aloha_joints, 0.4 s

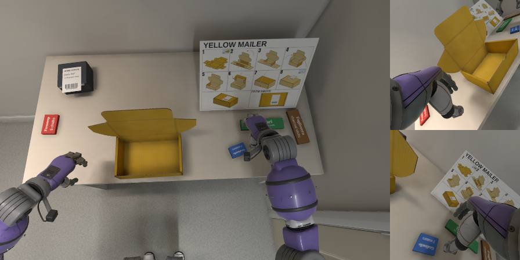R joints 90 61 -50 80 71 -63 3, 617 -392 934, 1 -2 -100, 99 17 1, 68, tips 15 5 125, 21 88 126, 4 89 126, -13 89 122. L joints 59 46 -18 131 49 -90 25, 482 186 952, 8 -2 -100, -93 34 -9, 40, tips 15 -19 124, 21 -74 125, 4 -74 125, -12 -75 122. Torso joints 389. Base. Camera 369 -189 1721, 32 -1 -95, 0 -100 1
[1.036, 0.810, -0.317, 2.282, 0.851, -1.567, 0.439, 0.42, 0.015, -0.019, 0.124, 0.021, -0.074, 0.125, 0.004, -0.074, 0.125, -0.012, -0.075, 0.122, 1.571, 1.069, -0.875, 1.401, 1.237, -1.102, 0.053, 0.71, 0.015, 0.005, 0.125, 0.021, 0.088, 0.126, 0.004, 0.089, 0.126, -0.013, 0.089, 0.122, 0.389, 0.000, 0.000, 0.000]

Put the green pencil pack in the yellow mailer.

[1.035, 0.810, -0.316, 2.282, 0.852, -1.566, 0.439, 0.41, 0.015, -0.020, 0.124, 0.021, -0.074, 0.125, 0.004, -0.074, 0.125, -0.012, -0.075, 0.122, 1.599, 1.048, -0.865, 1.287, 1.167, -1.124, 0.153, 0.71, 0.015, 0.005, 0.125, 0.021, 0.088, 0.126, 0.004, 0.088, 0.126, -0.013, 0.089, 0.122, 0.389, 0.000, 0.000, 0.000]
